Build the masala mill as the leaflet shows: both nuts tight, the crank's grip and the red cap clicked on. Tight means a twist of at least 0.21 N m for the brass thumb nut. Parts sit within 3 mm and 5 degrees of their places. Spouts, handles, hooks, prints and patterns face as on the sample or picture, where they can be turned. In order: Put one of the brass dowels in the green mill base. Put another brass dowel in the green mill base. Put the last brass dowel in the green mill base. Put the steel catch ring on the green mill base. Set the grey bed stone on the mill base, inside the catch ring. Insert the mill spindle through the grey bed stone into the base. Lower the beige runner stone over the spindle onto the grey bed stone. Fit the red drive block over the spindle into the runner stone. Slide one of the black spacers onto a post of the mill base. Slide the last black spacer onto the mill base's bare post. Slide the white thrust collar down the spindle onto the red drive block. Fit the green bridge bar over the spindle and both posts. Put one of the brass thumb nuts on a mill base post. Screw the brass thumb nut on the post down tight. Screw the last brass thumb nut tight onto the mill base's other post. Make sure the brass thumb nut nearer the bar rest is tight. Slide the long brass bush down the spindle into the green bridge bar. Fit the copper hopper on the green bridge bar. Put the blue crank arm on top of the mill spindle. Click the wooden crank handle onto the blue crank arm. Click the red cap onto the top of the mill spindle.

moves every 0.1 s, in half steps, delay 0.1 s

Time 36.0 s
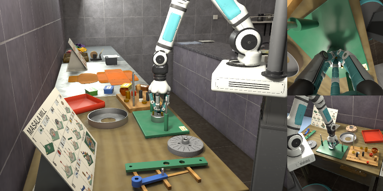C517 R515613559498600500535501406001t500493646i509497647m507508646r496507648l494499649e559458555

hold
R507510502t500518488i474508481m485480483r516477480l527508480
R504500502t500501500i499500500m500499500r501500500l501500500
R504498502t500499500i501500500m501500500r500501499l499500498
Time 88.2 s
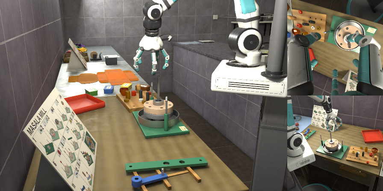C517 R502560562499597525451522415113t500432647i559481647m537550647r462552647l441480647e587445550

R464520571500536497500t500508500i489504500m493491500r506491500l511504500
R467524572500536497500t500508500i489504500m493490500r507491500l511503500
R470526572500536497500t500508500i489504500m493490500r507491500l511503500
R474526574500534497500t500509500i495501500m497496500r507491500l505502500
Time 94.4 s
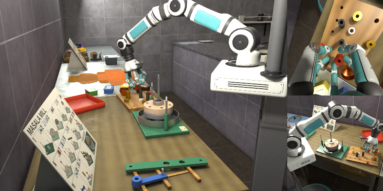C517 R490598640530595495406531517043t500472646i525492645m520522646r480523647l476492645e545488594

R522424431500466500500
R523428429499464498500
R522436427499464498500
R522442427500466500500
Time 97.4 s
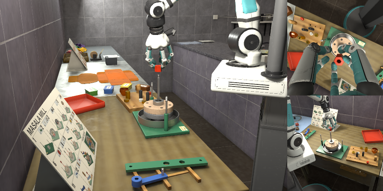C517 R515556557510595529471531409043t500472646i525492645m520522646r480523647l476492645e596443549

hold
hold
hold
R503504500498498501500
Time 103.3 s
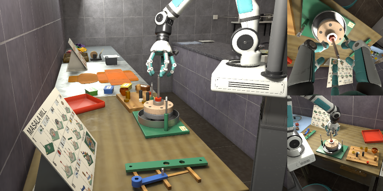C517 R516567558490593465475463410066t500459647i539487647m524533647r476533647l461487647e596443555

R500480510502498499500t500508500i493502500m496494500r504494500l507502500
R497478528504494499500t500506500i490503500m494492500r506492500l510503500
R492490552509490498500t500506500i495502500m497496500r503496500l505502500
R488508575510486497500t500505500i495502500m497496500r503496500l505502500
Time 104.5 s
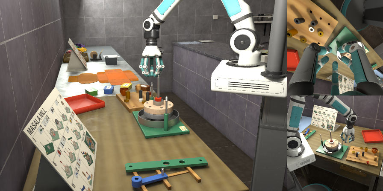C517 R507581602501599487501487401041t500472646i527491646m517523646r483523646l473491646e572453573

R487562581516486500500
R487568571514486502500
R490572556512488503500
R496564537508492501500
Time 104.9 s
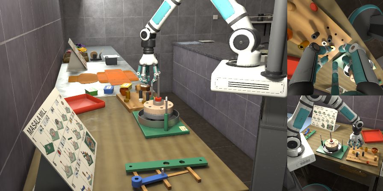C517 R504595619501600497512497401042t500471647i528491647m517524646r483524646l472491647e563462582

R499548518
R501530507
R501516502502500503500
hold
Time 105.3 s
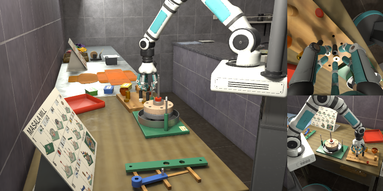C517 R503605623501600499514499401042t500471647i528491647m517524646r483524646l472491647e559466585

hold
hold
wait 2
R502500499
hold
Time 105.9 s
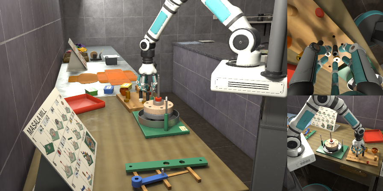C517 R503605623500600500515500401043t500471647i528491647m517524646r483524646l472491647e559466585

hold
hold
R502506499t500504500i496501500m498498500r502498500l504501500
R502514496t500505500i495501500m497496500r503497500l505502500
R502520496t500505500i495501500r503497500l506502500
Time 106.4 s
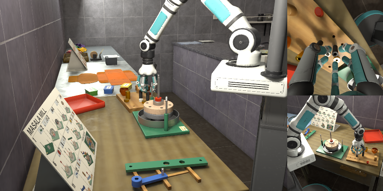C517 R503607623500600500514500401038t500474647i526492647m516522646r484522646l474492647e558467585

R502520499t500505500i495502500m497496500r502496500l506502500
R501516502500500500500t500505500i495502500m497496500r502496500l506502500
R503512500t500505500i495502500m497496500r502496500l506502500
Rt500505500i494502499m497496500r503496500l506502499
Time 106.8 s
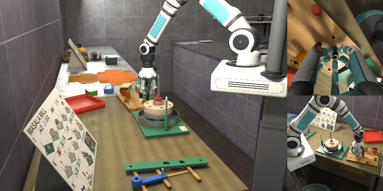C517 R503611622500600500515500401027t500480647i520494647m513518647r487518646l481494647e556469587

Rt500505500i494502499m497496500r503496500l506502499
Rt500505500i495502500m497496500r503496500l506502500
Rt500505500i498501500m497496500r503496500l503501500
Rt500500499i500499500m500499500r503496500l500500499
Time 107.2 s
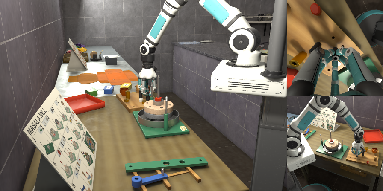C517 R503611622500600500514500401018t500484647i516495647m510515647r489514647l485496648e556469587

Rt500502499i497500499m499498499r501499499l504501498
R502498499t500508496i489503495m494491495r505493495l512503494
R503484498t500514493i482506490m489486490r509487491l519506490
R506466495t500517490i477507485m486482486r512483487l523507485
R514444482m487482486
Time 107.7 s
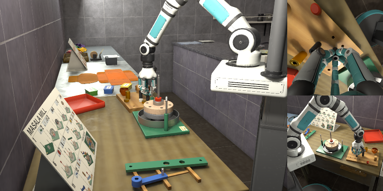C517 R503609622500600500514500401015t500486647i515496647m510514647r491513646l486496647e558467585

R522430467t500515491i479506486
R531424452l522506486
R538424442
R541430432
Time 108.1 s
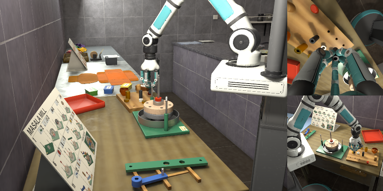C517 R508594614500600500514500401014t500486646i515496646m509513646r491513646l486496647e569455575

R542436427499500498500
R539440424
R535444419
R533448416
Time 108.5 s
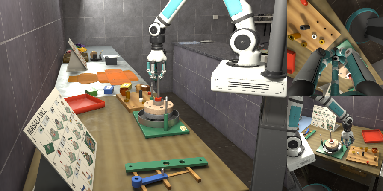C517 R517581598500600500514500401014t500486646i515496646m509513646r491513646l486496647e584446563

R530450412
R526454411
R522456409
R517458408
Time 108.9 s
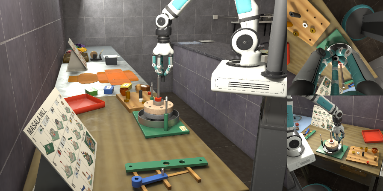C517 R523570579500600501514501401014t500486646i515496646m509513646r491513646l486496647e600443554

R514460405
R507464403
R502466402
R496472401
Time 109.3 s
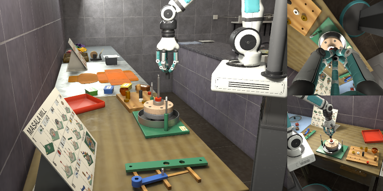C517 R526562558500600501514501401014t500486646i515496646m509513646r491513646l486496647e610442551

R492478399
R487488399
R483502401
R480520414
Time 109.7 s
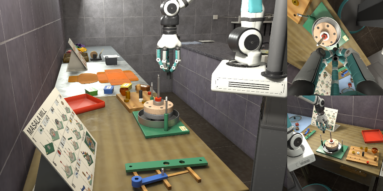C517 R524559536500600501515501401014t500486646i515496646m509513646r491513646l486496647e608442550

R482536432
R488538459
R495532481
R499520496
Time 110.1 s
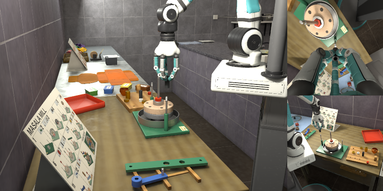C517 R521566523501600500515500401014t500486646i515496646m509513646r491513646l486496647e598443547

R501510502
R501504502
hold
hold
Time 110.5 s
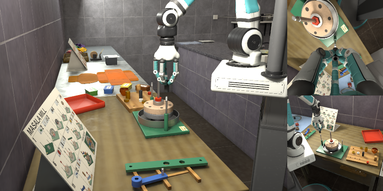C517 R521568522500600500514500401014t500486646i515496646m509513646r491513646l486496647e597443547

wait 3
R502498503
hold
R502498503m488481486
hold
hold
R501508502
R502516503
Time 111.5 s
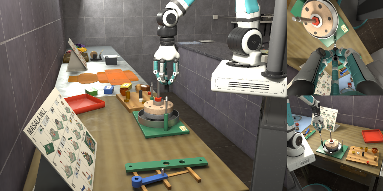C517 R521568523500600500514500401014t500486646i515496646m509513646r491513646l486496647e597443547

R502520503
R501518502501500502500
R501518502
R501516502
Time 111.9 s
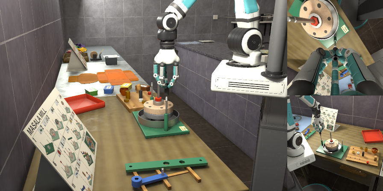C517 R521573523500600500514500401014t500486646i515496646m509513646r491513646l486496647e594443546

hold
hold
hold
R503512500
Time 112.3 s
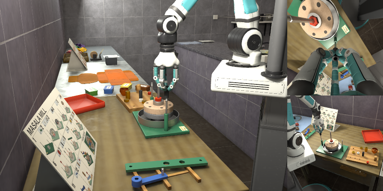C517 R521575523500600500515500401014t500486646i515496646m509513646r491513646l486496647e593444546

R503526500
R501540502
R501550502
R502556503
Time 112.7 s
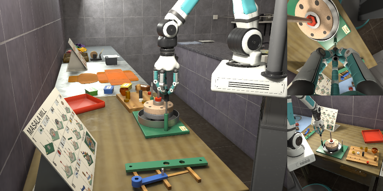C517 R521581523500600500515500401014t500486646i515496646m509513646r491513646l486496647e587445544

R502554503
R501542502
R503528500
R504512502
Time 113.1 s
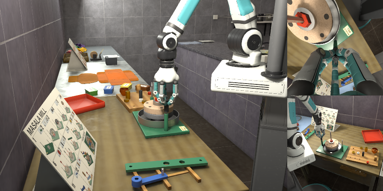C517 R521592523500600500515500401014t500486646i515496646m509513646r491513646l486496647e579448541

hold
R501500502
hold
Rt500511493i484505490m491486490r509488491l517505490
Rt500504498i494502497m497495497r503496497l506502497
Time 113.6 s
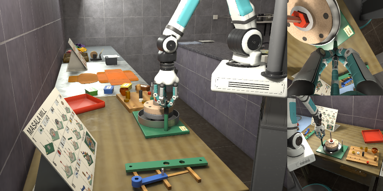C517 R521593523500600500515500401017t500485647i516496647m510514647r490514646l485496647e578448541

R501498502t500499500i501500500m500501500r500501500l499500500
hold
Rt500499500m500500499r499500500
Ri500500499m500500499r499500500l500500499
Rt500497499i502499499m502502499r498502499l498499499
R503496500t500492500i506497500m504505500r496506500l492497500
R503492500t500490500i510496500m506508500r494509500l488495499
R502480503t500489500i510496500m506509501r494509501l489496500
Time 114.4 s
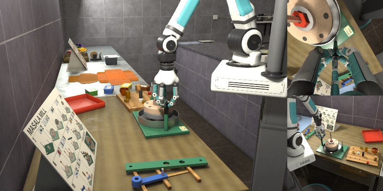C517 R521593523500600500515500401027t500479646i520494646m513518646r487517646l481494647e579448541

R502462503m504505500
R501436502r498502500
R501414502t500499500
R501404507
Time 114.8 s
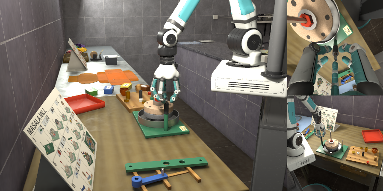C517 R521582523500600500515500401043t500470646i528491646m517524646r482524646l472491647e589444545

R499406518
R492420545
R483436572
R479456593
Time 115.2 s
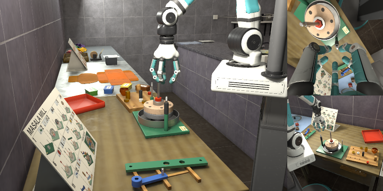C517 R519564530499600500515500401043t500470646i528491646m517524646r482524646l472491647e601442549

R476472603
R476486605
R476498605
R474508607
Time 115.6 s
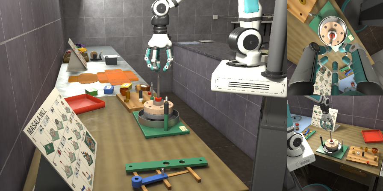C517 R514558551500600500514500401043t500470646i528491646m517524646r482524646l472491647e600443551

R474514607
R476518605
R478524604
R478530604
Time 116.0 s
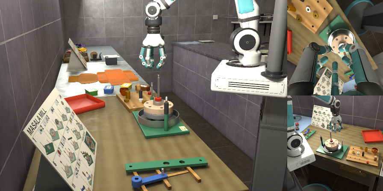C517 R508561574500600500514500401043t500470646i528491646m517524646r482524646l472491647e590444556

R476534603
R478538601
R478542599
R480546594
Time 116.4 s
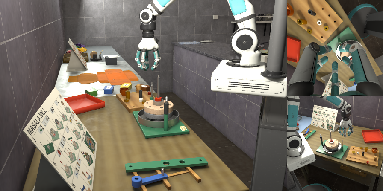C517 R502569596500600500515500401043t500470646i528491646m517524646r482524646l472491647e578449565

R479550593
R480556592
R482562588
R483568582
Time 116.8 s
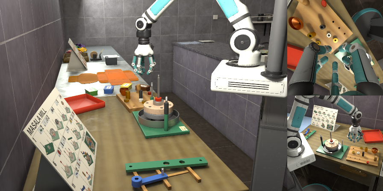C517 R497581616500600500515500401043t500470646i528491646m517524646r482524646l472491647e566458577

R484572574
R489576560
R490574546
R494558528
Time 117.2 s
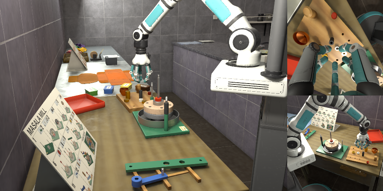C517 R493597631500600500515500401043t500470646i528491646m517524646r482524646l472491647e556470588

R499540511
R502522503500500500500
R503512500
R500504500
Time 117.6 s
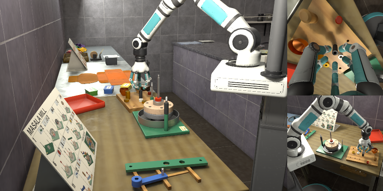C517 R493605634501600500515500401043t500470646i528491646m517524646r482524646l472491647e554474590

hold
hold
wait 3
R503498498
hold
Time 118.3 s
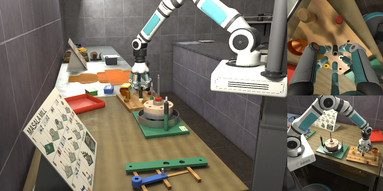C517 R492605633500600500515500401043t500470646i528491646m517524646r482524646l472491647e554474590

hold
hold
R502506499t500503500i498501500m499498500r502498500l503501500
R502514499t500504500i496501500m498497500r503497500l505501500
R502518499501500502500t500504500
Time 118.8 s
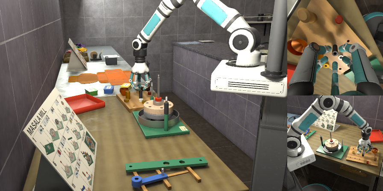C517 R493607633500600500515500401041t500472646i527491646m517523646r483523646l473491647e553474590

R502520499t500504500i496501500m498497500r503497500l505502500
R504516499t500504500i496501500m498497500r502497500l505502500
R503510500t500504500i496502500m498497500r502497500l505502500
R503504500t500504500i496502500m497497500r502496500l505502500
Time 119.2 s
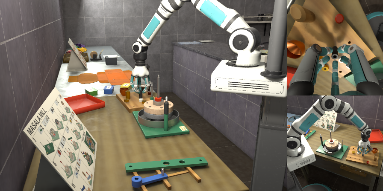C517 R493611633500600500515500401032t500477646i523492646m515520646r486519646l478493647e552476591

Rt500504500i496502500m497497500r502496500l505502499
Rt500504500i496501500m497497500r503496500l505502499
Rt500504500i496501500m498496500r503496500l505501500
Rt500504500i495501500m498496500r503496500l504501500
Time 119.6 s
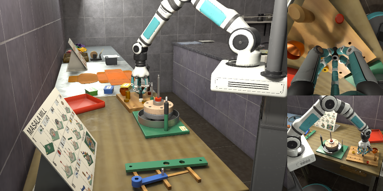C517 R493611633500600500515500401022t500482646i519494646m512517646r489515646l484495646e552476591

Rt500505500i495501500m498496500r503496500l504501500
Rt500499500i500500499m497496500l500500499
Rt500503498i494502497m497496497r503496497l506502497
Rt500509494i487504492m492490492r508489492l514504492
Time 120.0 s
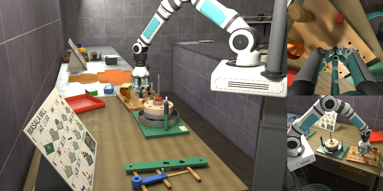C517 R493611633500600500515500401017t500483647i517494647m510514647r490513647l485495647e552476591

Rt500515491i480507487m489485487r512485487l521506487
R502496499t500515492i479507487m488484488r512484488l521506487
R502482496m489485489
R505466491
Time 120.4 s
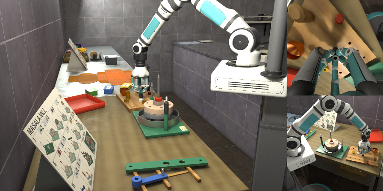C517 R493611633500600500515500401014t500485646i516495646m509513645r491511646l487496646e552475591

R509444475500496500500i480506488
R515426458500494500500l520506487
R518418442500494500500
R521420433500492500500
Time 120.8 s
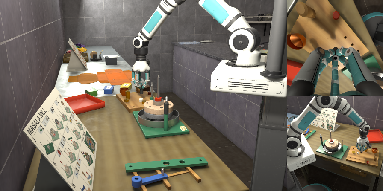C517 R495598626500600501517501402014t500485646i516495646m509513645r491511646l487496646e559465583

R520422428500490500500
R522426424497490500500
R525430422497492500500
R524432420499492498500
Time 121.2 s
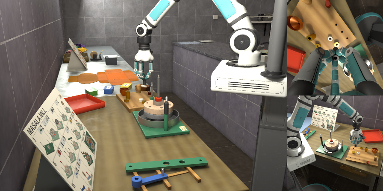C517 R499581610499600500524501403014t500485646i516495646m509513645r491511646l487496646e571453571

R524434417499490498500
R526440416500490500500
R525454419500490500500
R523470429499490498500
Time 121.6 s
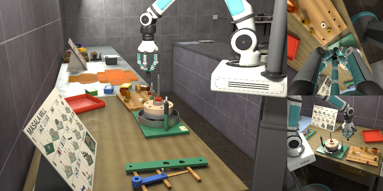C517 R504568592499600501531501405014t500485646i516495646m509513645r491511646l487496646e584446560

R516492449497494500500
R509508473
R504514489498498501500
R503510498
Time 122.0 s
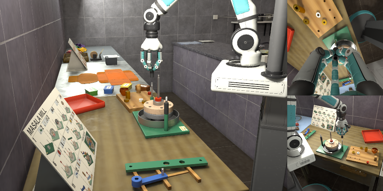C517 R507567582499600500534501406014t500485646i516495646m509513645r491511646l487496646e587445558

hold
hold
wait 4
R502498503
hold
